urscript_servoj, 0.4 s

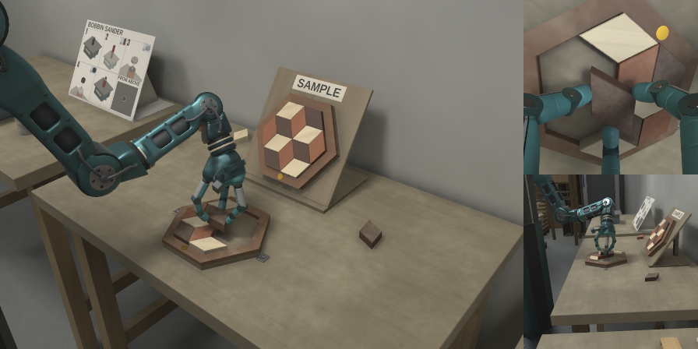R joints -22 18 90 -35 -102 -119, 448 91 69, -19 0 -98, -61 78 11, 47, tips 0 -30 151, 29 17 152, -28 16 152. Torso joints 787. Base. Camera 307 -878 747, 21 83 -51, 96 -27 -4
servoj([-0.3825, 0.3063, 1.5772, -0.6149, -1.7842, -2.0791])
rq_move(175)
set_thumb([0.000, -0.030, 0.151])
set_index([0.029, 0.017, 0.152])
set_middle([-0.028, 0.016, 0.152])
set_torso([0.787])
set_base([0.000, 0.000, 0.0000])

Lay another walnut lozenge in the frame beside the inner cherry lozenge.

servoj([-0.3156, 0.3172, 1.5502, -0.6337, -1.8061, -2.0616])
rq_move(200)
set_thumb([0.000, -0.023, 0.150])
set_index([0.017, 0.010, 0.148])
set_middle([-0.018, 0.012, 0.149])
set_base([0.000, 0.000, 0.0001])
